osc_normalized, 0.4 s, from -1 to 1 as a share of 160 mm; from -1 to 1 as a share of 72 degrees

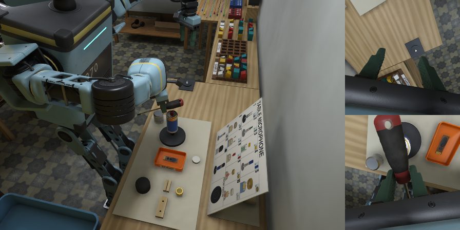R 361 -11 222, 7 10 -99, 46 -89 -6, 26. L 398 303 371, -2 -5 -100, -78 62 -2, 61. Base. Camera 582 -687 889, -18 68 -71, 97 24 -2

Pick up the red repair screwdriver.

[0.144, 0.488, 0.124, 0.053, -0.132, 0.415, 1.00, 0.142, -0.238, 0.149, -0.278, 0.189, 0.071, -0.12, 0.000, 0.000, 0.000]
